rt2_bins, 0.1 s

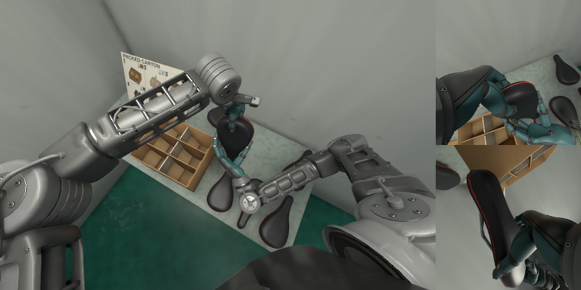R 388 -202 353, 66 -66 35, 74 65 -17, 96, tips 16 -14 122, 22 106 123, 4 110 123, -12 108 122. L 409 -209 434, -30 16 -94, -57 76 31, 30, tips 15 -23 124, 24 -68 125, 7 -68 125, -10 -40 64. Base. Head -30 68. Camera 209 -29 897, 32 -19 -93, -50 -86 0

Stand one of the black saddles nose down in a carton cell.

0 128 129 128 128 128 128 0 129 118 126 129 133 126 128 132 127 127 131 126 128 128 128 128 128 128 216 128 128 128 128 128 128 128 129 128 128 128 127 128 128 128 128 128
